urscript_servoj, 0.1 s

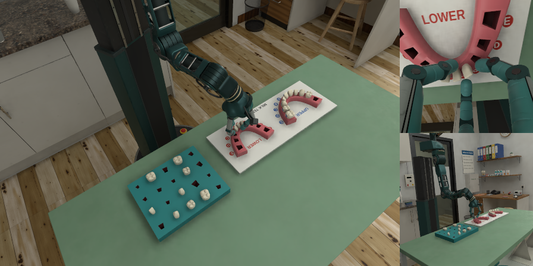R joints 20 3 99 32 -77 128, 440 -71 54, 0 0 -100, -85 -53 0, 29, tips 0 -22 152, 20 12 152, -19 11 152. Torso joints 806. Base. Camera 702 -605 776, -39 48 -78, 83 56 -7
servoj([0.3520, 0.0608, 1.7265, 0.5527, -1.3471, 2.2299])
rq_move(205)
set_thumb([0.000, -0.022, 0.152])
set_index([0.020, 0.012, 0.152])
set_middle([-0.019, 0.011, 0.152])
set_torso([0.806])
set_base([0.000, 0.000, 0.0000])

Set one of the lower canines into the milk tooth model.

servoj([0.3526, 0.0688, 1.7771, 0.5468, -1.3970, 2.2601])
rq_move(207)
set_thumb([0.000, -0.021, 0.152])
set_index([0.019, 0.011, 0.152])
set_middle([-0.020, 0.012, 0.153])
set_base([0.000, 0.000, -0.0002])
